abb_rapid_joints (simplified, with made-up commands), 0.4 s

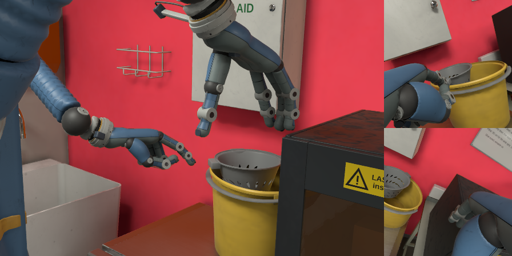R joints 153 26 45 122 95 51 -96, 588 -121 530, 0 0 -100, 100 0 0, 154, tips 26 -17 196, 37 167 199, 7 168 200, -22 168 194. L joints 119 63 28 133 -5 52 -50, 630 316 267, 40 -23 -89, -92 -13 -38, 0, tips 56 -123 151, 50 -176 193, 10 -65 103, -18 -60 94. Torso joints 476. Camera 10 -886 736, 50 84 -22, 86 -51 2
T_ROB_R: MoveAbsJ [153.3,26.4,44.9,122.0,95.0,50.9,-95.7], v10, fine, tool0;
T_ROB_R: g_MoveTo 153.6;
T_ROB_R: Set_thumb [26.3,-17.3,196.4];
T_ROB_R: Set_index [37.1,167.0,198.5];
T_ROB_R: Set_middle [7.0,167.8,199.6];
T_ROB_R: Set_ring [-22.1,168.4,193.7];
T_ROB_L: MoveAbsJ [118.9,63.4,28.0,133.0,-4.9,51.6,-50.1], v10, fine, tool0;
T_ROB_L: g_MoveTo 0.0;
T_ROB_L: Set_thumb [55.8,-123.5,150.9];
T_ROB_L: Set_index [50.0,-175.6,192.9];
T_ROB_L: Set_middle [9.5,-64.6,102.9];
T_ROB_L: Set_ring [-18.1,-59.8,94.3];
Set_torso [476.2];

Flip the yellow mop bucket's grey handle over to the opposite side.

T_ROB_R: MoveAbsJ [153.3,26.4,44.9,122.0,95.1,50.9,-95.7], v10, fine, tool0;
T_ROB_L: MoveAbsJ [100.2,53.1,29.6,124.7,-25.5,63.1,-28.4], v300, fine, tool0;
T_ROB_L: Set_thumb [55.7,-123.4,150.9];
T_ROB_L: Set_index [50.0,-176.1,192.7];
T_ROB_L: Set_middle [9.5,-64.2,102.8];
T_ROB_L: Set_ring [-18.1,-59.8,94.2];
